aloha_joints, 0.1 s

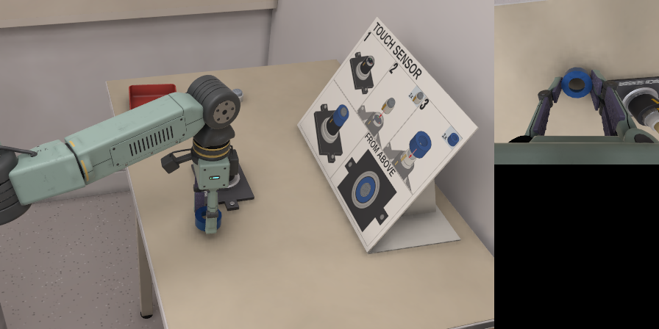R joints 65 102 -79 101 -76 98 -158, 706 -116 35, -1 0 -100, -26 97 0, 48. Torso joints 572. Base. Camera 784 -1052 874, -1 79 -61, 100 6 6
[1.141, 1.787, -1.386, 1.754, -1.318, 1.712, -2.752, 0.40, 0.572, 0.000, 0.000, 0.000]

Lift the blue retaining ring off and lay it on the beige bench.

[1.145, 1.770, -1.403, 1.768, -1.337, 1.695, -2.749, 0.32, 0.572, 0.000, 0.000, 0.000]
